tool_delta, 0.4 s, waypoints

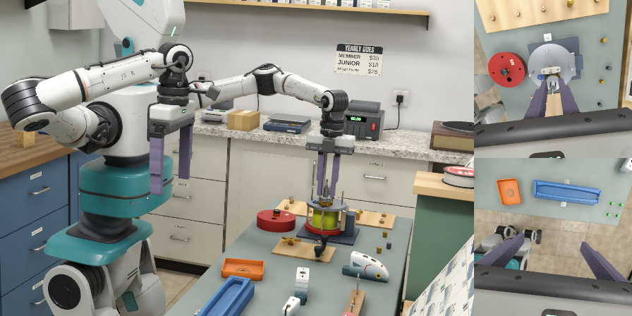R -119 383 1358, 0 100 0, -33 0 -94, 128. L 281 519 1809, 0 100 0, 95 0 -31, 25. Base. Camera 654, 1 23 97, 100 -5 0

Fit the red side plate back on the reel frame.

L500500487500500500500 B500500500
